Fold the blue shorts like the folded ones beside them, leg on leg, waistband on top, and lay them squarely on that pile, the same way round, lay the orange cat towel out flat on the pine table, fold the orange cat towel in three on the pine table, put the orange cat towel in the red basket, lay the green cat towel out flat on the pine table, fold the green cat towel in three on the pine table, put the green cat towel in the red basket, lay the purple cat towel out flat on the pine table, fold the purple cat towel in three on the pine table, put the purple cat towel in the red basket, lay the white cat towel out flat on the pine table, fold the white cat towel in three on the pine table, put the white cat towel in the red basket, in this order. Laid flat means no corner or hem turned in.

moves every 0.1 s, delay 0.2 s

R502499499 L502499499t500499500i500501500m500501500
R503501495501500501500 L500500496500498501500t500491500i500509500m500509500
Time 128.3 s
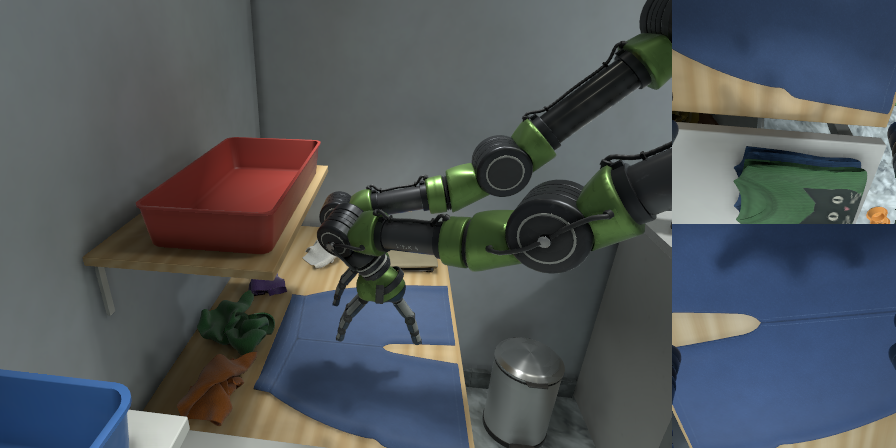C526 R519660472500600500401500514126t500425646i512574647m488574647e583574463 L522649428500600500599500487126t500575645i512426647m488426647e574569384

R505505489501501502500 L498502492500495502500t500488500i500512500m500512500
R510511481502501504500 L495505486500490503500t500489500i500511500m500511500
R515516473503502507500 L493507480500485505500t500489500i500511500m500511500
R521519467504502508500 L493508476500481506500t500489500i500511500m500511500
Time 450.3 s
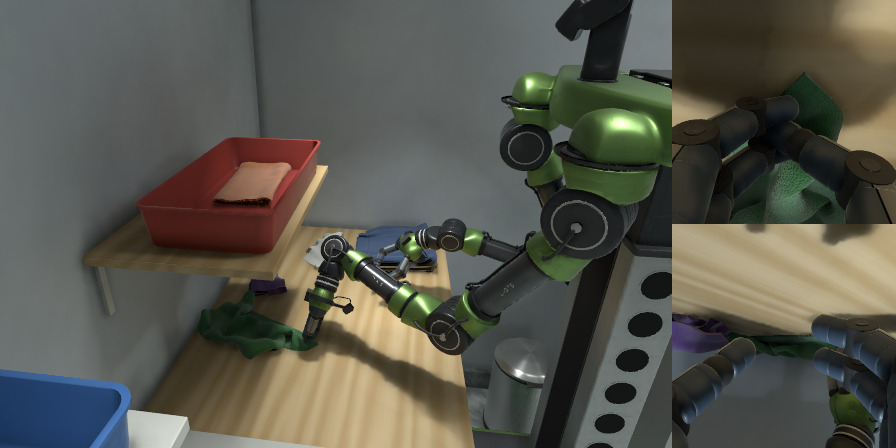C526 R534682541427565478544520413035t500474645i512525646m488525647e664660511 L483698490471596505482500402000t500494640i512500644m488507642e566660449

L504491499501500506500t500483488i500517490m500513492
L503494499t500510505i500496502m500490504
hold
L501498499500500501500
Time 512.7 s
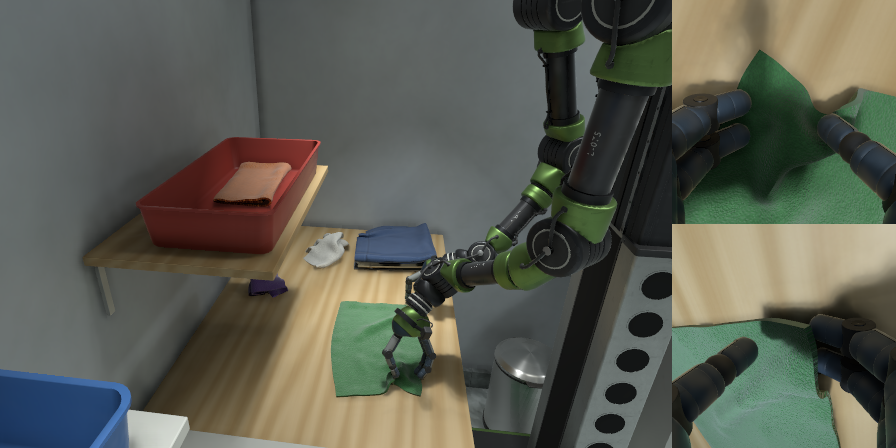C526 R560698528455589506586545476032t500475646i512524647m488524647e650588537 L543698454495593464403487481041t500530645i512472647m488472646e600595421

R509500499499500491500 L501499497504499500500
R508499499498500491500 L501499497504499500500
R509499499498500491500 L501499497504499500500
R509499499499500491500 L501499497504500500500
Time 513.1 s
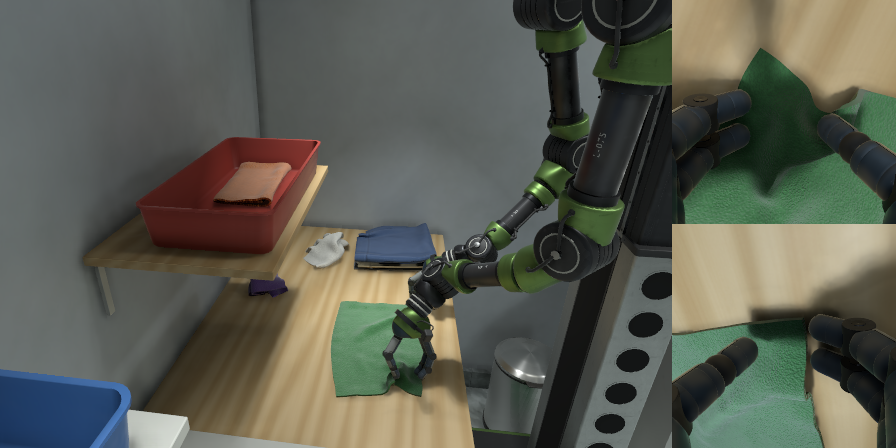C526 R563699527465594505590535475032t500475646i512524647m488524647e653588537 L543697454496595469403489479041t500530645i512472647m488472646e602595418

R509499499499500491500 L501499498504500500500
R509499499499500492500 L501499498503500499500
R507499499499500493500 L501500498503499499500
R506500499499500495500 L501500498
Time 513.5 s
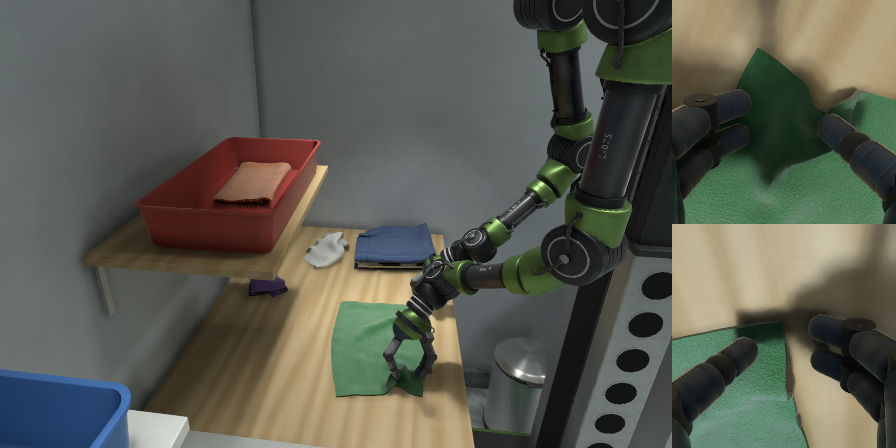C526 R566699527475597504594525475032t500475646i512524647m488524647e655587535 L544697453496596473403490478041t500530645i512472647m488472646e604595415

R504500499499500497500
hold
hold
hold
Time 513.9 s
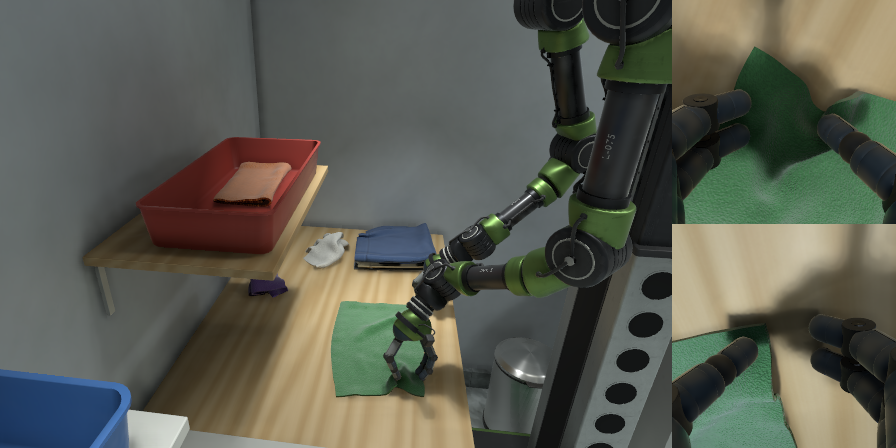C526 R569698527482598503595518475032t500475646i512524647m488524647e656587534 L544697452497597476403491477041t500530645i512472647m488472646e605595414

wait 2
R500499500
Re502502500 L501499500e502503497
Re505505501 Le504507495
Re507508502 Le506511493
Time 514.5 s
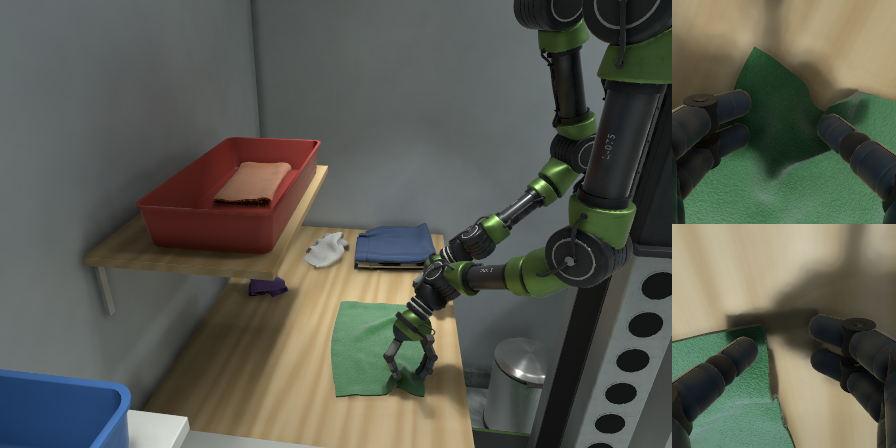C526 R569698527482598502595518475032t500475646i512524647m488524647e656587534 L544697452497597476403491477041t500530645i512472647m488472646e605595414

Re510510503 Le506514491
R501499500e511512503 Le507517490
Re513514503 Le508520489
Re513516503 L500499499e508522489
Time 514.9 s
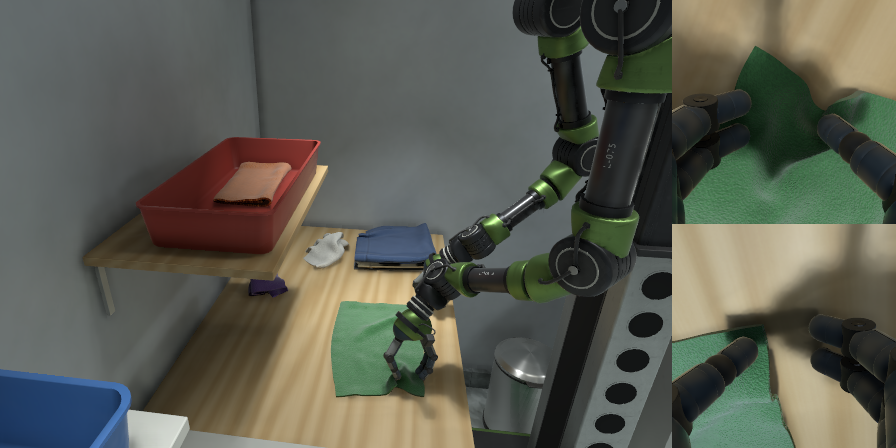C526 R569698527482598502595518475032t500475646i512524647m488524647e658589534 L544697453497597476403491477041t500530645i512472647m488472646e606598412

Re513517503 Le508524489
R500499499e513518504 Le508524490
Re513518504 Le507525491
Re512519503 Le506525491
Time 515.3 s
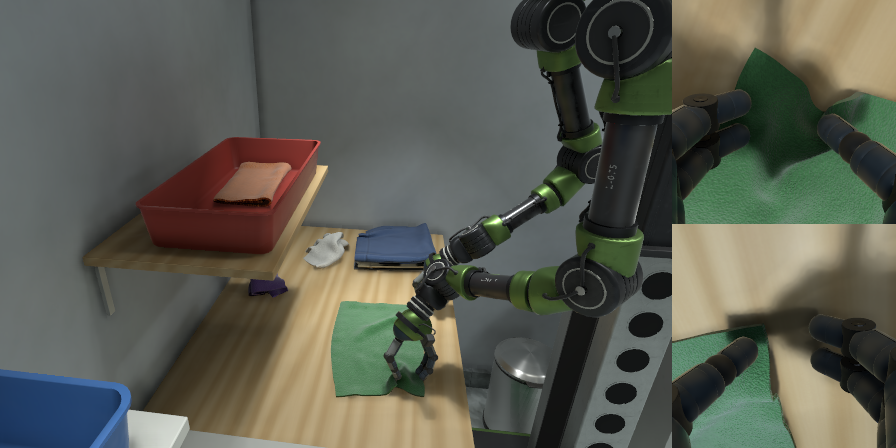C526 R569698527482598502595518475032t500475646i512524647m488524647e662594535 L544697452497597476403491477041t500530645i512472647m488472646e609605409

Re511519502 L501500500500500500500e506524492
Re510517502 Le505522493
R500500500e508515502 L500501500e504520495
Re506513501 Le503517496
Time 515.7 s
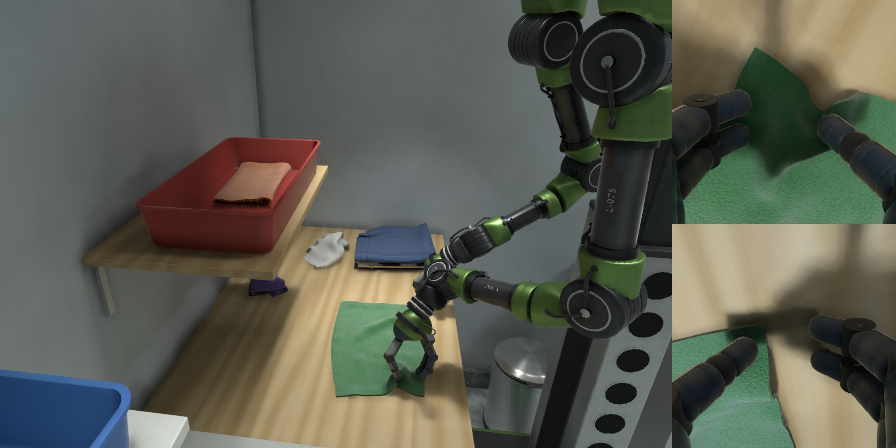C526 R569698527482598502595518475032t500475646i512524647m488524647e668602537 L544697452497597476403491477041t500530645i512472647m488472646e612616405

Re505511501 Le502513497
hold
R501501500
hold
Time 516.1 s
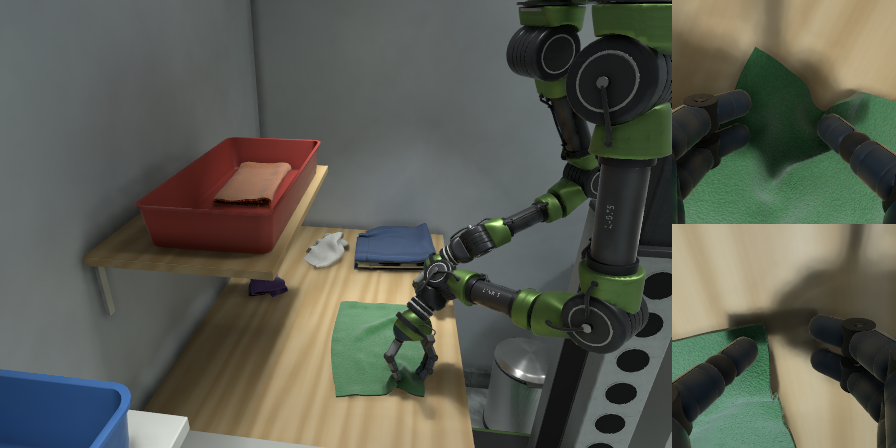C526 R569698527482598502595518475032t500475646i512524647m488524647e669605537 L544697452497597476403491477041t500530645i512472647m488472646e613620404

hold
hold
R494494499500500498500 L501498499501501499500t500498500i500502500m500502500
R487488499500500496500 L501495498503502498500t500495500i500505500m500505500
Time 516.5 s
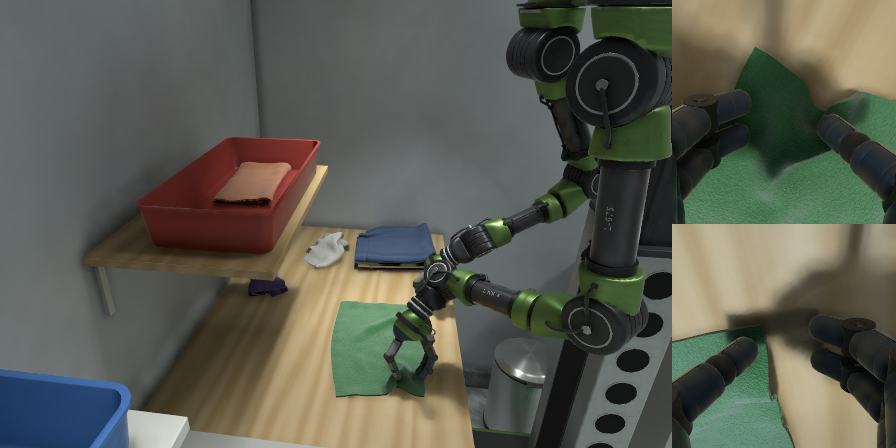C526 R569698527482598502595518475032t500475646i512524647m488524647e670605537 L544697452497597476403491477041t500530645i512472647m488472646e613621404

R475484499499500494500 L502492496504504497500t500499500i500501500m500501500
R466484499499500492500 L503492494506506495500t500491498i500507499m500507499
R458488499499500492500 L505494493506506495500t500498500i500502500m500502500
R454494499499500492500 L506497494507506495500t500490497i500508498m500508498
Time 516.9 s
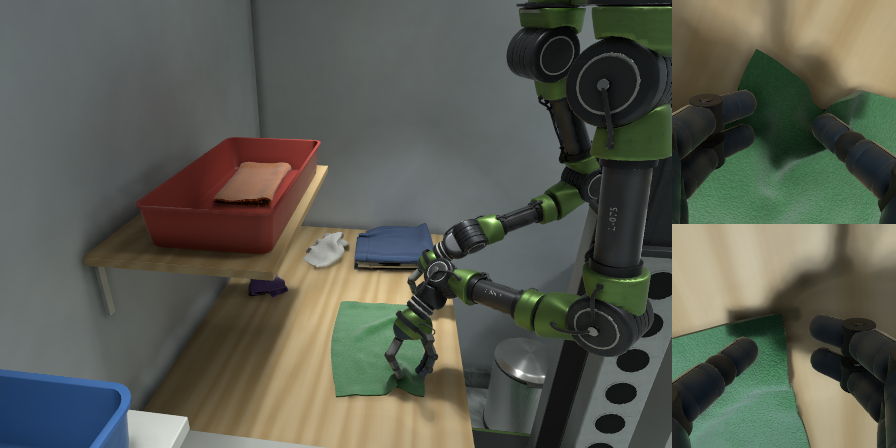C526 R562694527488599502596512474032t500475646i512524647m488524647e665609533 L544695452499598480402495481034t500526645i512475646m488475646e615620402

R453499499499501492500 L508499493506506495500t500502501i500499501m500499501
R452500500499501493500 L509500494506506495500
R452500500499501493500 L511501493506506496500i500497501m500497501
R452500500499500494500 L512501493506505496500
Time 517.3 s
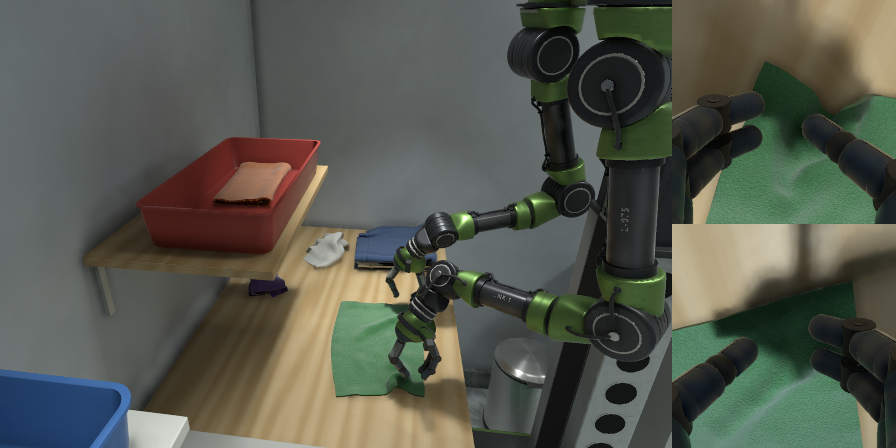C526 R549693526496600501596504474032t500475646i512524647m488524647e653615529 L546694450504599486401502487025t500521644i512479646m488479646e619619400

R452500500499500494500 L513501493506505496500
R453501501499500494500 L511501493506505496500
R453502502499501493500 L509502494505506496500
R454503502499501493500 L506503496505505496500
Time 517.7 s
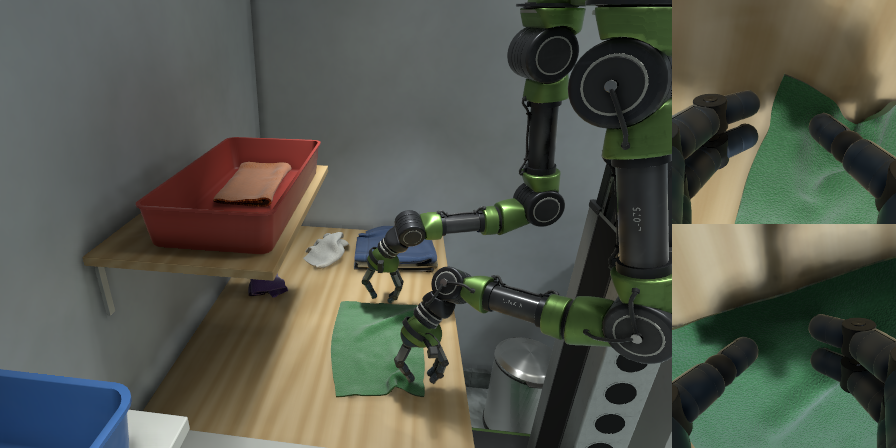C526 R532693526504600500596496473032t500475646i512524647m488524647e634620527 L550694448508599493400507493031t500524645i512477647m488477647e624617397

R460508503 L504508498504504497500
R468514504500500497500 L502513499
R479516503 L502515499
R488515502 L501513500
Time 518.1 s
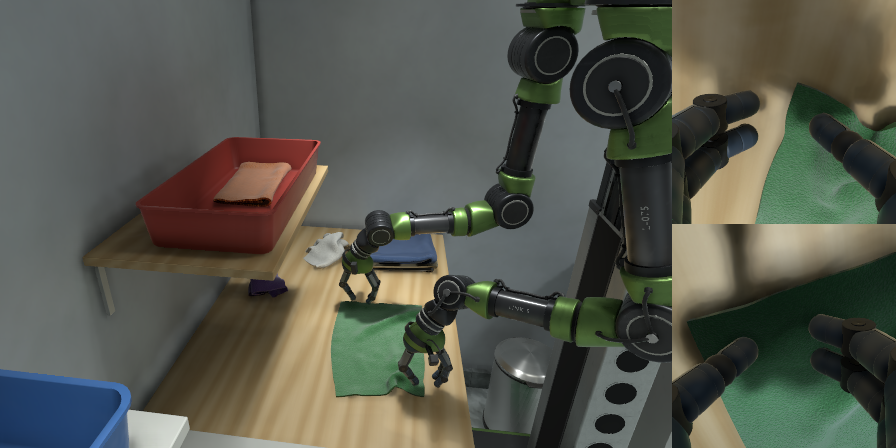C526 R516696527512599499595488473032t500475646i512524647m488524647e611622526 L552697447512599498401512500031t500524645i512477647m488477647e629616397

R495510501500500500500
L501503500
hold
hold
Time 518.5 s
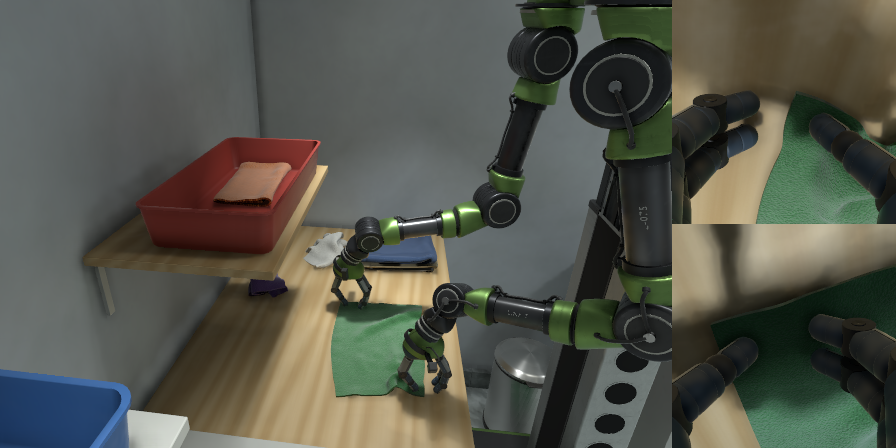C526 R512700528513599499595487473031t500475646i512524647m488524647e606621526 L552700447512599499401512500031t500524645i512477647m488477647e628616397

hold
L501500500
hold
R502500500
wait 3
L501500500
R501501500 L501501500
R501502500 L501502500
hold
hold
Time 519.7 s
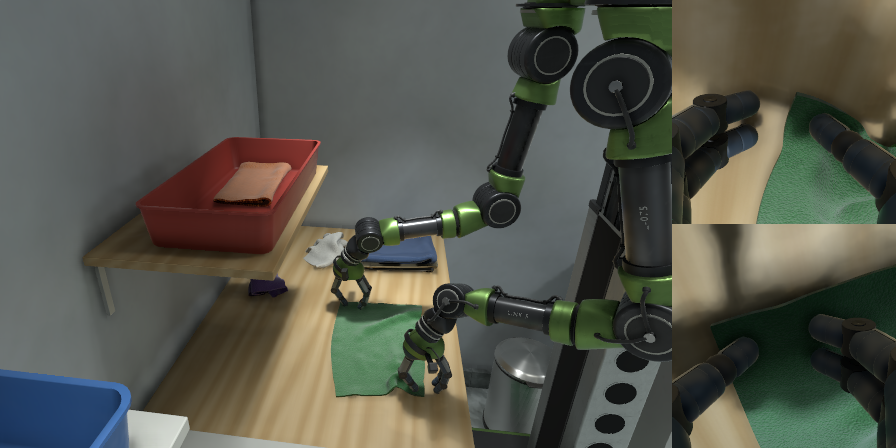C526 R513700528513599499595488473031t500475646i512524647m488524647e606621526 L552700447512599499401512500031t500525645i512477647m488477647e628616397

L503500499
R501501500 L505501497
R500501501 L508501495
R500501502 L509501494
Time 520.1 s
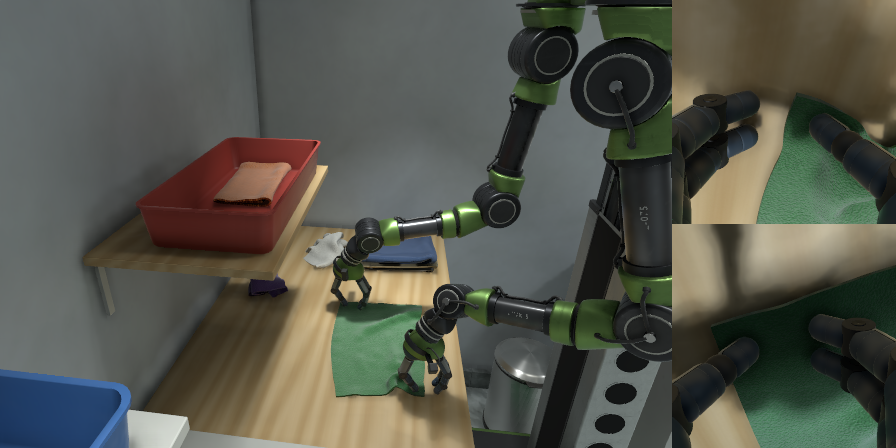C526 R512701528512599499595488473031t500476645i512524647m488524647e606621526 L553701446512599499401512500031t500524645i512477647m488477647e628616397

R500501502t500499500 L511501493
R500501502 L512501492
R500501502 L512501493
R500500502t500498501 L510501494
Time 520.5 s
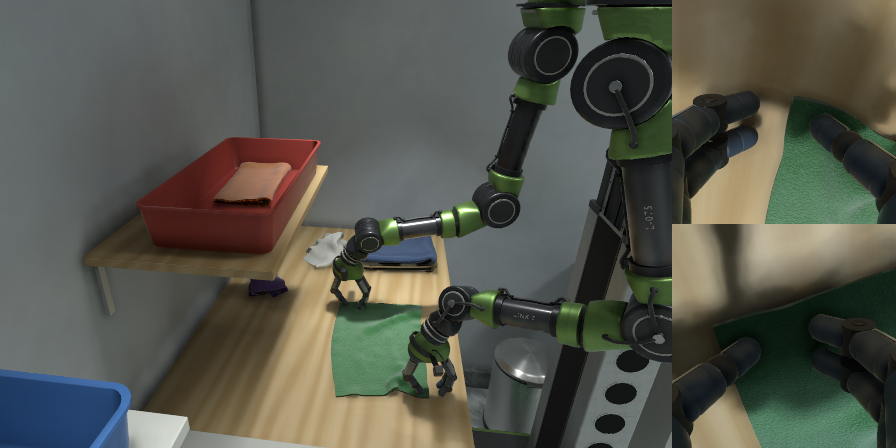C526 R512701528512599499595488473030t500477645i512524647m488524647e605621526 L556701444511599499401511500031t500525645i512477647m488477647e631615395

R500500502t500497501 Lt500501501
hold
Rt500497501
Rt500497501
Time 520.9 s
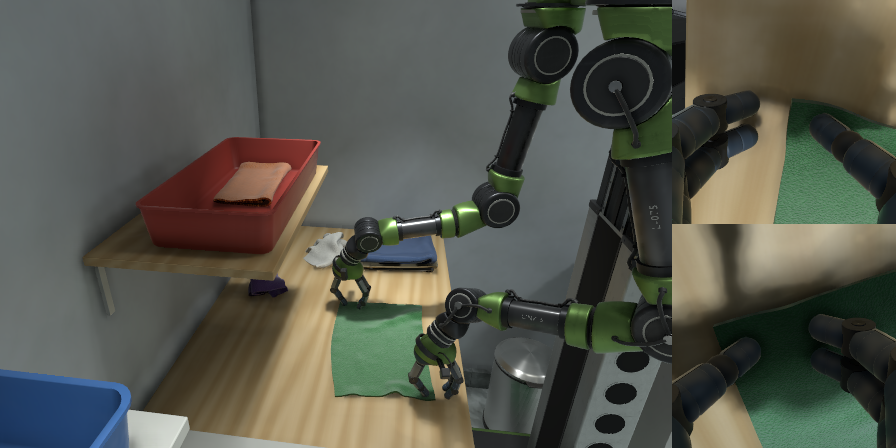C526 R512701529512599499595488473030t500477645i512524647m488524647e605621526 L558701443511599499401511500031t500525646i512477647m488477647e632614393

hold
Rt500496501
R502501501 L499501498
R506501504 L494501496
R513501507 L487501493
R521501510 L479501491t500501500
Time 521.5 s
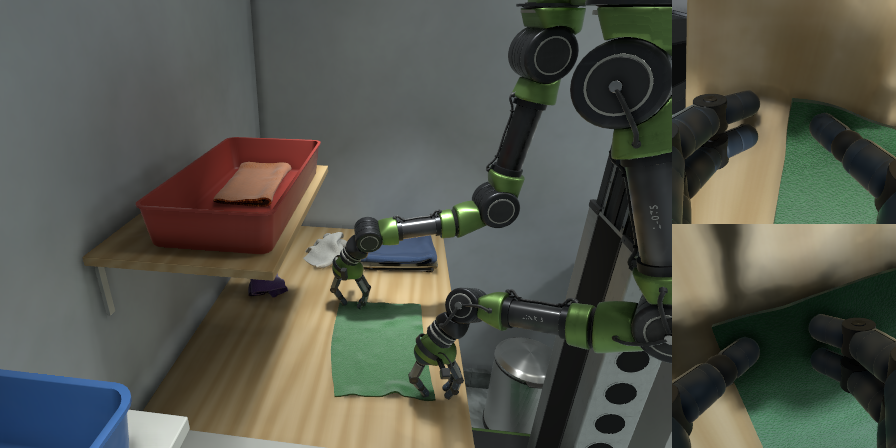C526 R512701529512599499595488473031t500476645i512524647m488524647e605621526 L558701443511599499401511500031t500524646i512477647m488477647e632614393

R526502511 L473501490
R529502510 L470501490t500502500
R529502509t500500501 L469500491500501500500
R530502507t500501500 L468500493t500503500
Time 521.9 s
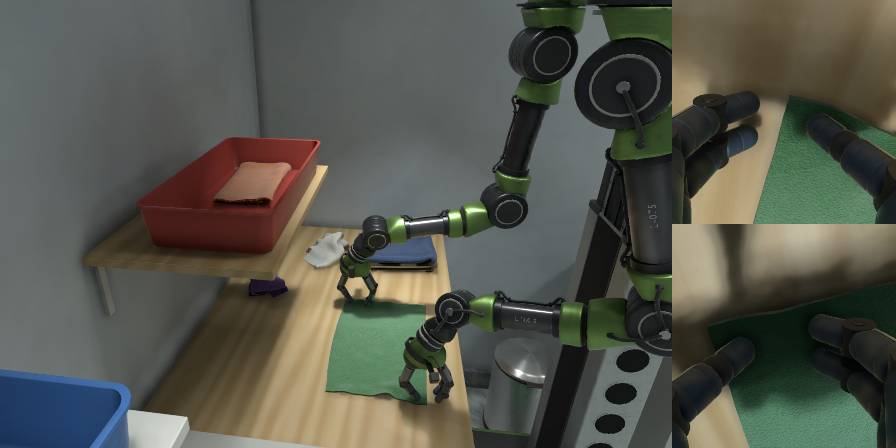C526 R518701532512599499596488473034t500473646i512524647m488524647e611622526 L551701440512599499401512500029t500523645i512477647m488477647e633615399

R531502505 L467500495t500504501
R531502503t500502500 L467500497
R531502502 L467500498
R531501501t500502500 L468501500t500503501
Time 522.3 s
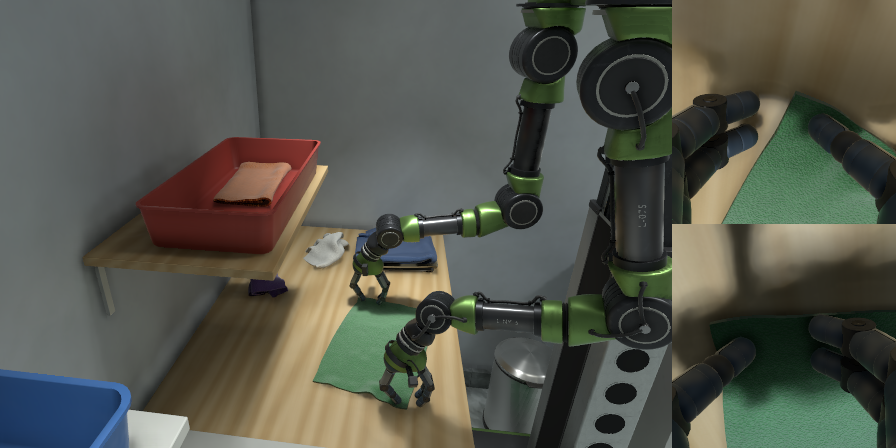C526 R528701534512599499596488473033t500474646i512524647m488524647e620622526 L540701437512599499401512501030t500524645i512477647m488477647e628618406

R530501499 L469501502
R527502498 L472501503t500503501
R523502497t500501500 L477500503500501501500
R518501497 L482500503
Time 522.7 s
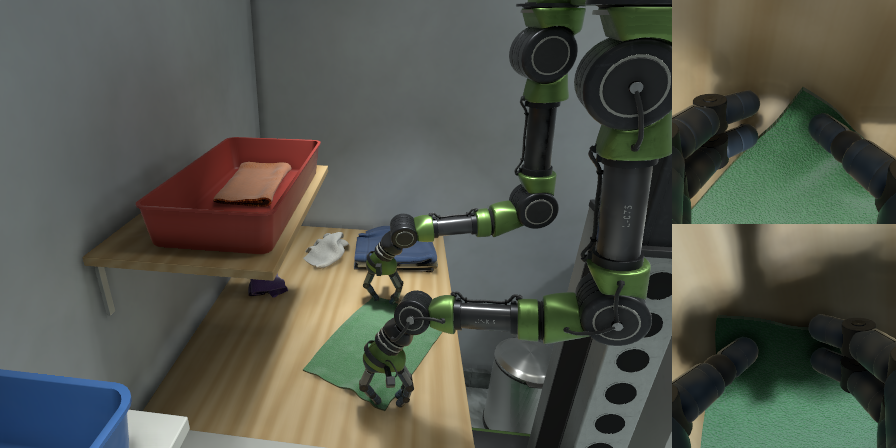C526 R538701534512599499596488473032t500475646i512524647m488524647e630621525 L529701437512599499401512501030t500524645i512477647m488477647e619620411

R513501498t500501500 L489501502t500503501
hold
hold
L500501500
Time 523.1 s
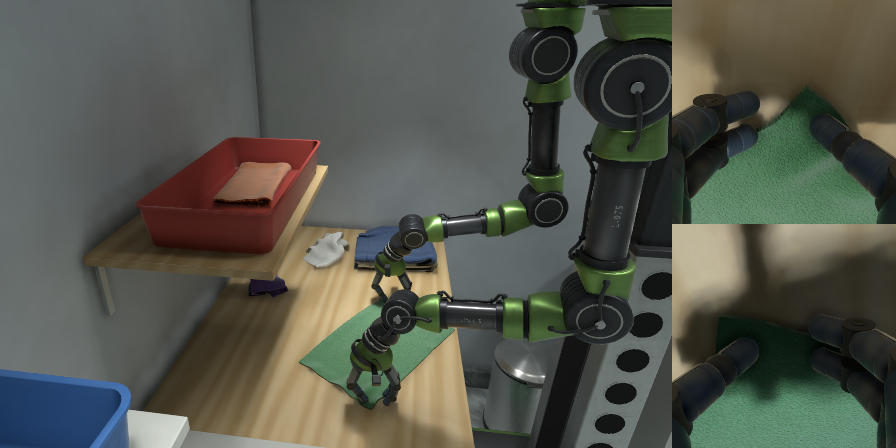C526 R543701534512599499595488473031t500476646i512524647m488524647e636620525 L523701438511599499401511502031t500525646i512477647m488477647e613621413

hold
Lt500503500
R501501499 L500500500
R505501498 L496501502
R511501496 L490501503
R518501494 L481501506500501500500
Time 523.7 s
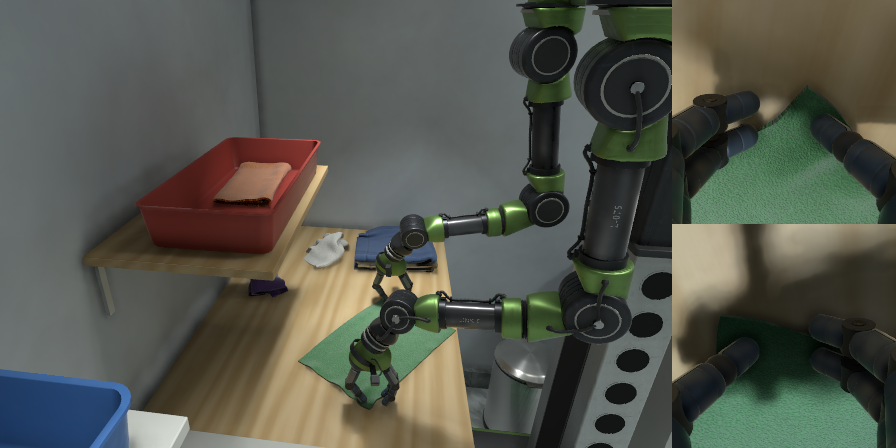C526 R543701534512599499595488473031t500476645i512524647m488524647e636620525 L522701438511599499401511502032t500525645i512477647m488477647e613621413

R524502492 L474500509
R527502489499499500500 L470500512
R528501487 L470500514500501500500
R528501485 L470500515500502500500t500502501
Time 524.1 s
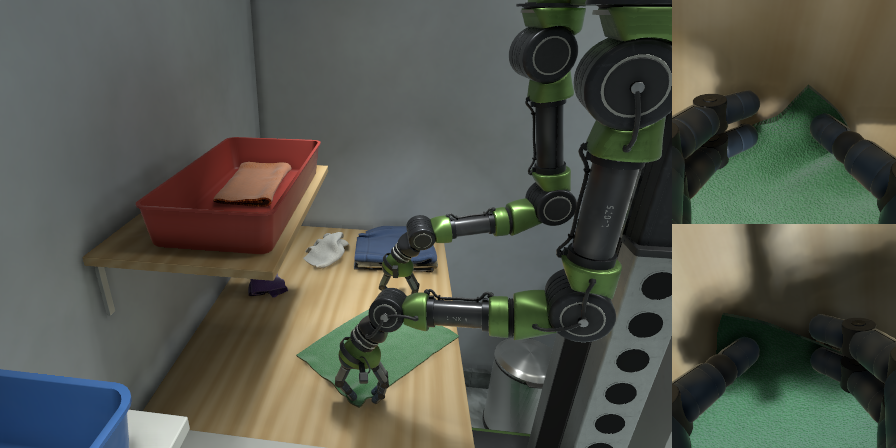C526 R549701532512599499596488473031t500476645i512524647m488524647e641619525 L515701440511599498401511502031t500525645i512477647m488477647e607622415

R527501484500499499500 L471500516
R526502483t500499500 L471500518
R525502481499499499500 L472501519501501500500t500502501
R524501480499499500500 L473500521
